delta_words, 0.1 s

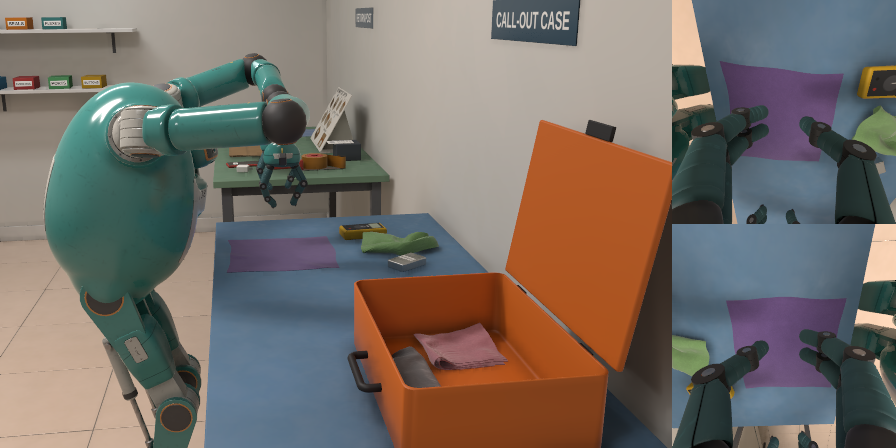R -135 445 1807, 0 100 -1, -99 0 -15, 34, tips 0 -26 145, 12 25 147, -12 25 147. L -162 445 2000, 1 100 -1, 99 -1 16, 34, tips 0 26 146, 12 -25 146, -12 -25 146. Base. Camera 1419, 0 27 96, 100 1 0

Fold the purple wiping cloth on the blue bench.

R down 2 near 1 open 1t500499500i500501500m500501500 L down 2 near 1 tipaway 0 open 1t500501500i500499500m500500500 B500500500
